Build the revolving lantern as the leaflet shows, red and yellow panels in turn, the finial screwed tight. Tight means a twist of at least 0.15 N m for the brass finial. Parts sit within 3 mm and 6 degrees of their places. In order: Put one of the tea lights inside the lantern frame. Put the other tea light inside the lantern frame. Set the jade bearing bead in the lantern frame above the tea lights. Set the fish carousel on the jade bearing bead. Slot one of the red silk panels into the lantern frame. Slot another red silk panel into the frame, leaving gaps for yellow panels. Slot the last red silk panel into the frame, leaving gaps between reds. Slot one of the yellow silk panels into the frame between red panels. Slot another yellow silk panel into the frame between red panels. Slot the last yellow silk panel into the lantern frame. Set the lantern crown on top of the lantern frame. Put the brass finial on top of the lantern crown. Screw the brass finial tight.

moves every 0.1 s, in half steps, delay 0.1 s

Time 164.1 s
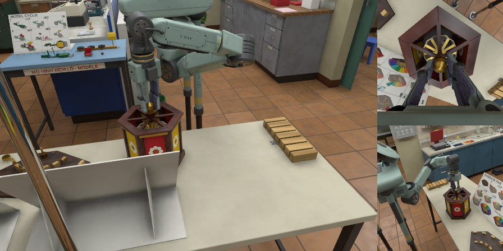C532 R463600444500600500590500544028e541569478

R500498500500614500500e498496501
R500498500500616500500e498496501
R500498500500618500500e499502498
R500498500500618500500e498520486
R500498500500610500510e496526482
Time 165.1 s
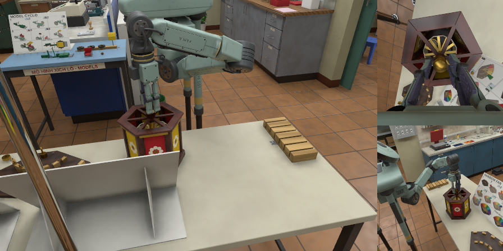C532 R464599444500600500555500416038e541573475

R500500500500454500500e505472520
R500500500500408500500
R500498500500386500500
R500500500500386500500e500440544
R500500500500384500500e500460529
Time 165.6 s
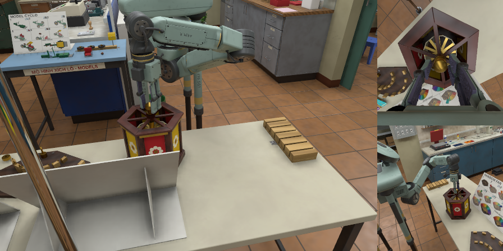C532 R463600444500600500596500473038e541562483

R500500500498384501500e501488511
R500500500498382501500e501500502
R502500499500384500500e501498502
R500500500500384500500e499500498
R500500500500384500500e501504497
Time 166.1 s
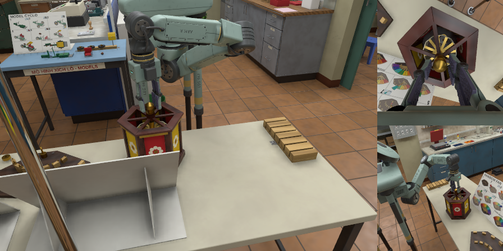C532 R464599444500600500572500569038e541560484

R500500500500384500500e500500500
R500500500500384500500e501498502
R500500500500384500500e500502500
R500500500500384500500e501504497
R500500500500384500500e500500500
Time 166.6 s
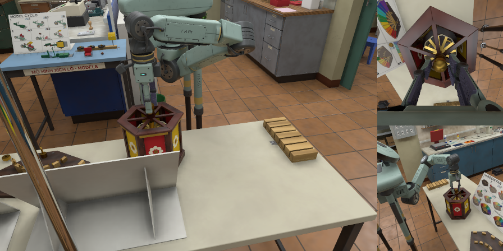C532 R464600444500600500488500599038e541560484

R500500500500384500500e501498502
R500500500500386500500e500502500
R500500500500384500500e501504497
R500500500500382500500e500500500
R500500500500384500500e501498502
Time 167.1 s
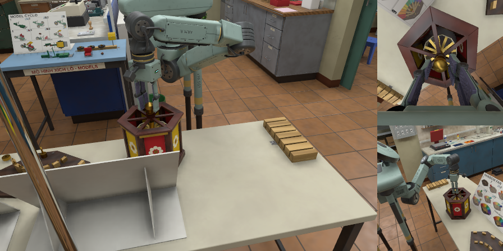C532 R464600444500600500404500530038e541561484

R500500500500386500500e499502498
R500500500500384500500e499502498
R500500500499384498500e500498500
R500500500499382498500e498496501
R500500500500384500500e499502498
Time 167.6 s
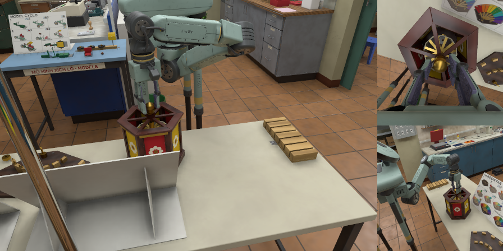C532 R464600444500600500419500441038e541561484

R500500500500392500500e500490509
R500500500500430500500
hold
hold
R500500500500500500487
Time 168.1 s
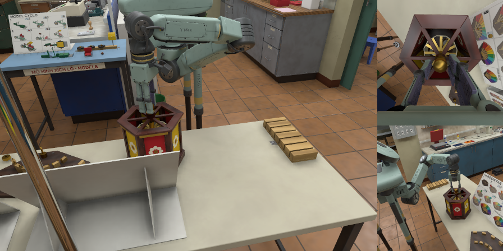C532 R464600444500600500468500405038e541558486

hold
hold
hold
hold
R500500500
